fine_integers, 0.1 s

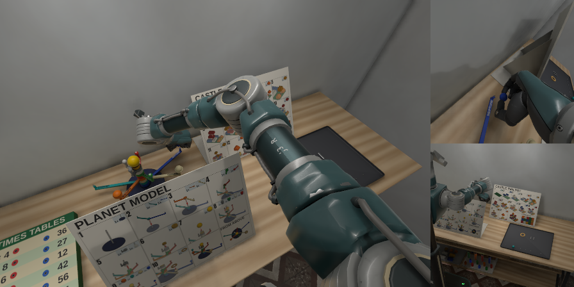R 655 -113 74, 13 4 -99, 31 -95 0, 7, tips 17 30 106, 18 60 108, 6 43 68, -10 41 61, -21 40 55. Base. Head -24 50. Camera 125 -34 707, 59 -26 -77, -41 -91 0
65538,-11269,7384,-30769,-4814,-2079,680,1699,3000,10608,1807,6017,10770,633,4343,6849,-997,4098,6114,-2116,4039,5500,0,0,0,-4191,8717

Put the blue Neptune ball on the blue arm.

66658,-11587,6562,-31242,-5273,-2384,496,1740,3076,10558,1830,5772,10675,626,4344,6890,-1018,4051,6139,-2070,4032,5548,-1,-1,0,-4193,8717
